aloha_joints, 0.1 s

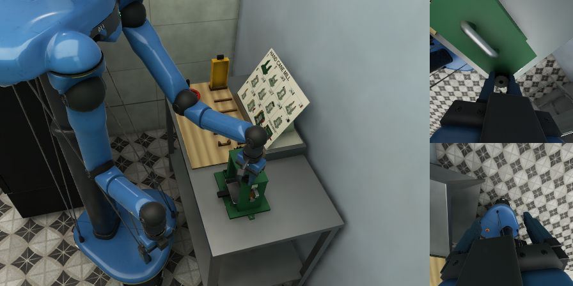R joints 40 -12 123 0 -111 0, 290 -390 143, 0 0 -100, -64 -77 0, 94. L joints -34 41 64 0 -105 91, 564 -107 226, 0 0 -100, 85 -53 0, 29. Torso joints 746. Base. Camera 477 -899 1253, -4 68 -73, 99 12 6
[-0.587, 0.718, 1.119, 0.004, -1.840, 1.595, 0.31, 0.694, -0.205, 2.141, 0.000, -1.935, 0.004, 1.00, 0.746, 0.000, 0.000, 0.000]

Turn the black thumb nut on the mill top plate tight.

[-0.586, 0.723, 1.108, 0.002, -1.836, 1.125, 0.00, 0.693, -0.204, 2.140, 0.000, -1.935, 0.005, 1.00, 0.746, 0.000, 0.000, 0.000]
